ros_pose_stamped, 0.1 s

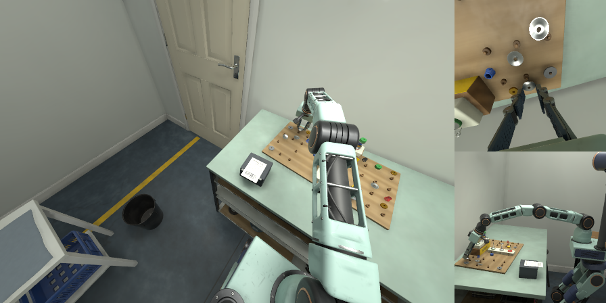R 804 238 52, 42 -2 -91, 4 100 -1, 30. Base. Camera -19 181 672, 50 38 -78, 61 -80 0
pose: {position: {x: 0.8042, y: 0.2382, z: 0.0525}, orientation: {x: 0.017, y: 0.976, z: -0.007, w: 0.216}}
gripper: {position: 0.0296}
base: {forward: 0.0000, left: 0.0000, turn_left: 0.000}

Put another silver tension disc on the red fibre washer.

pose: {position: {x: 0.7854, y: 0.2233, z: 0.0693}, orientation: {x: -0.005, y: 0.977, z: -0.001, w: 0.214}}
gripper: {position: 0.0262}
